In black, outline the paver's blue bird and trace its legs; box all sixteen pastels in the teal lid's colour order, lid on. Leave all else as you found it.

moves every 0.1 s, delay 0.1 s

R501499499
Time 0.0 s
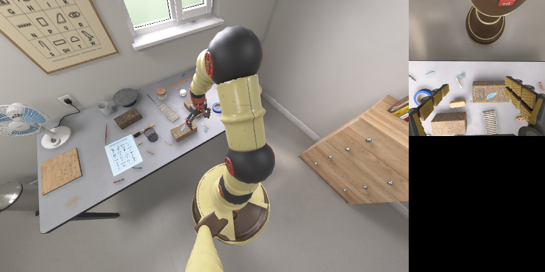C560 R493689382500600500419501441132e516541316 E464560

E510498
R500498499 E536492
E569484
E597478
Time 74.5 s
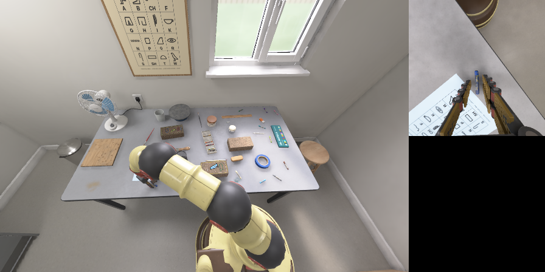C553 R411743328500600500444500417030e469592295 E497553

hold
Re495501502
R501497499
hold
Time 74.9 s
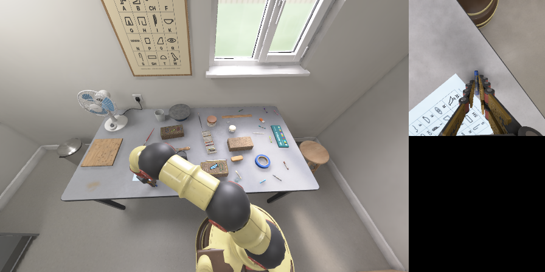C553 R411743328500600500444500417010e469592295 E497553

R501498499500500500497
R501498499500500500497
R501498499500500500497
R501498499501500500497
R501498499501500501497
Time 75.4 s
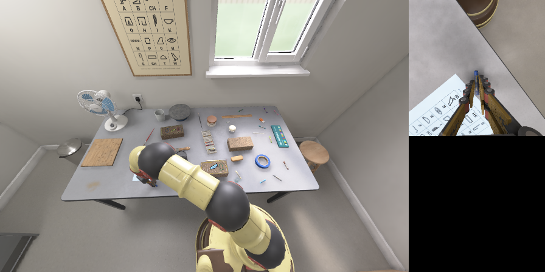C553 R411743328500600500444500417010e469592295 E497553

R501498499500500501497
R501498500500500500497
R501498500500500500497
R501498499500500500497
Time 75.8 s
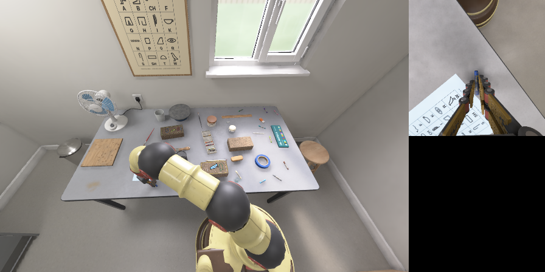C553 R411743328500600500444500417010e469592295 E497553

R501498499500500500497
R502494500500500500497
R504488502500500500497
R511478508500499500497
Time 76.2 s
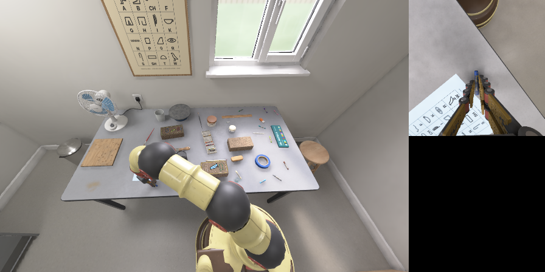C553 R412742328500600500444500417010e470591295 E497553

R522469517500497500497
R533464526500495500497
R541463533500493500497
R545463537500490500500
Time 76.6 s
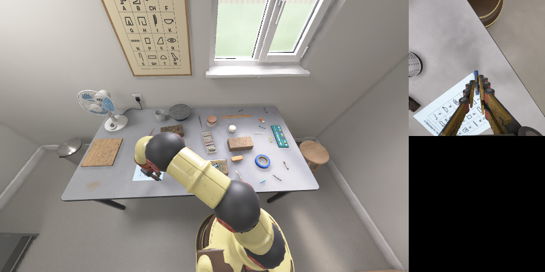C553 R421730337499600500448500414010e477583297 E497553

R546463538500489499500
R547466538500488499497
R549471539500487499497
R551480541500487499497
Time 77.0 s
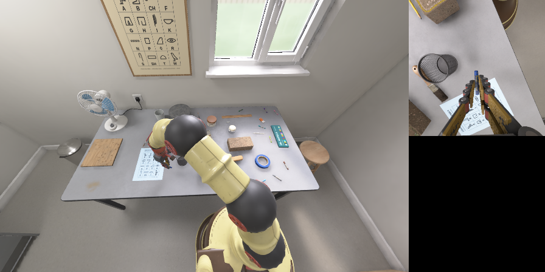C553 R440717352499600499463499407010e491571302 E497553

R552489543501486499497
R553496544501486499500
R553499544501485499500
R554502544501485499497
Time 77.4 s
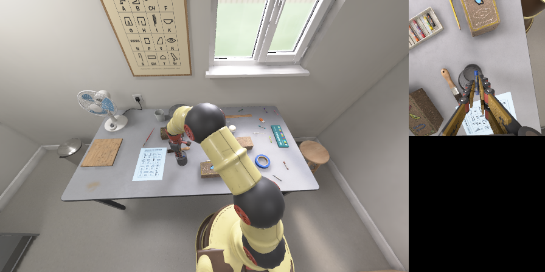C553 R463713373499600499484499401010e505569312 E497553

R553506543501486500497
R552513542501487500500
R551521541501487499500
R550525540501487499500
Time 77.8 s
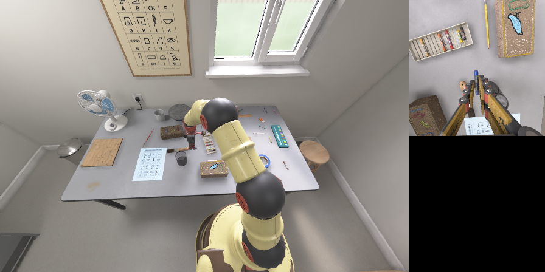C553 R481717388499600499501499400010e513572320 E497553

R548526539501488500500
R545525537501490500500
R540522532501492500500
R534518526501494499500
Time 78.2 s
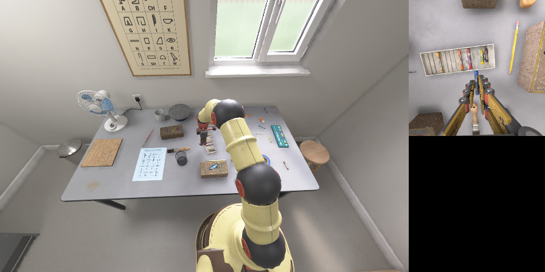C553 R500728404499600499517499401010e522583331 E497553

R527514521501496499497
R519510515501497500497
R513506510
R507503505501499500497
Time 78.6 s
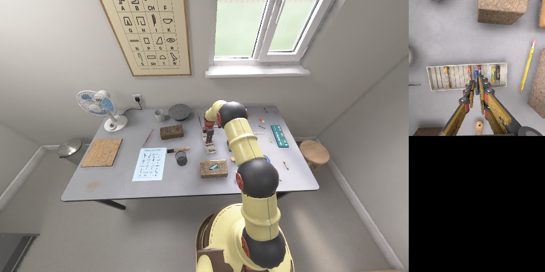C553 R510734412499600499523499403010e528591338 E497553

R503500502501500499497
R501499499501500499497
R501499499501500500497
R501499499500500500497
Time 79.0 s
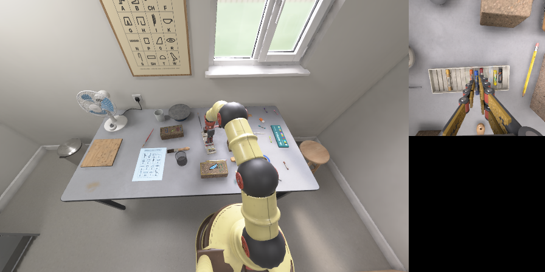C553 R511734413500600500523500403010e528592339 E497553

R501498499500500500500
R501498499500500500497
hold
R501498499500500500497
R501498499500500501497
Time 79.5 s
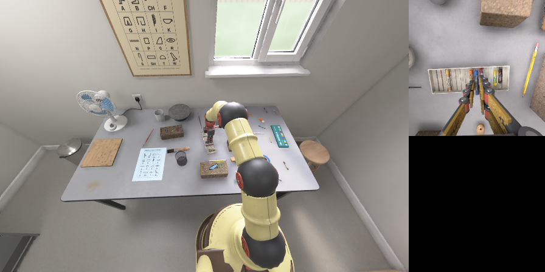C553 R511734413500600500523500403010e528592339 E497553

hold
hold
hold
R500505499
R499512500
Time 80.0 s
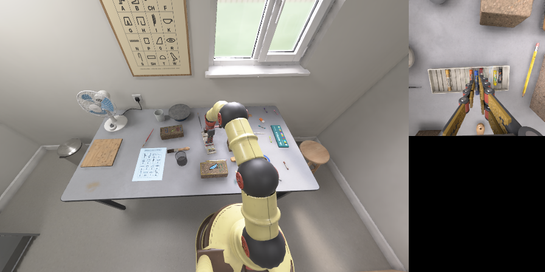C553 R511734413500600500523500403010e528592339 E497553

R500514499
R500509500501500500510
R501504499501500500505
hold
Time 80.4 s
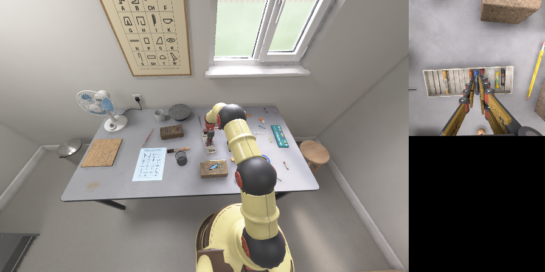C553 R511740413500600500523500403010e528596340 E497553

hold
hold
hold
hold
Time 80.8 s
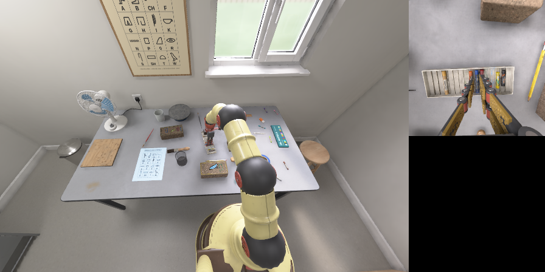C553 R511740413500600500523500403015e528596340 E497553

hold
R503491496
R507484492500501500515
R517477480500507500500
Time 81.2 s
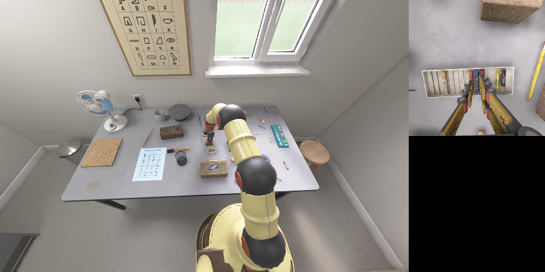C553 R511740412500600500523500403015e528595340 E497553

R527476466500514500500
R535476456500522500500
R539478451499529500500
R540481451499533500500
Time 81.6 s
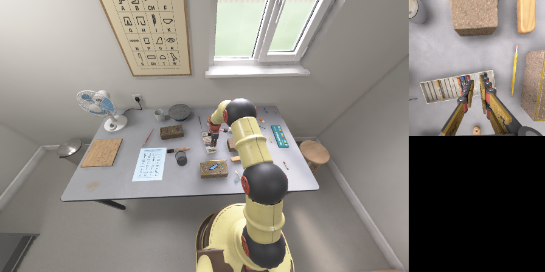C553 R520731401500600501505501400017e533582332 E497553

R538483453499535499500
R537485455498535499500
R536488455498535499500
R538493454499535500500
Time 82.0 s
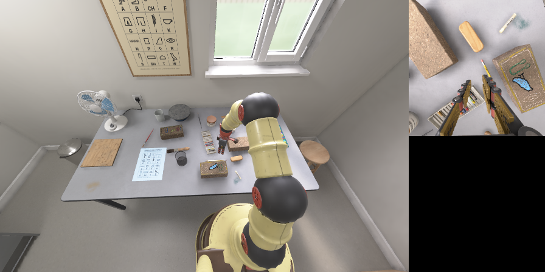C553 R538723380500600501453501412030e544566319 E497553

R538499453499533500500
R536507456499529500500
R531513461499524499500
R525515469499518499500
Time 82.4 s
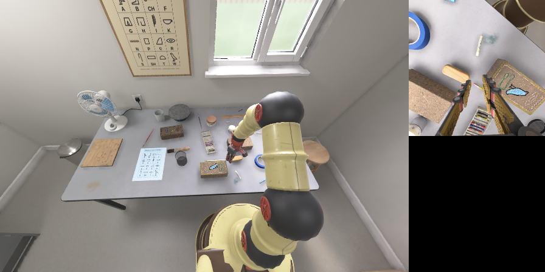C553 R550724364499600501422500438030e550563313 E497553

R519513477499512499500
R513509484499507499500
R508505490500504499500
R503501495
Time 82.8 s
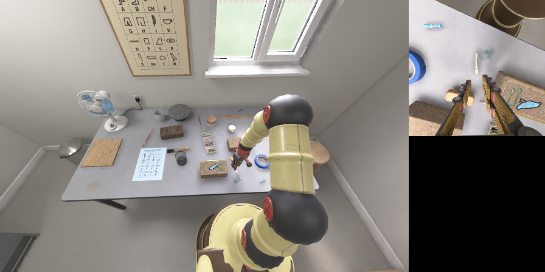C553 R559730353500600500411500455030e555564312 E497553

R501499498
hold
hold
hold
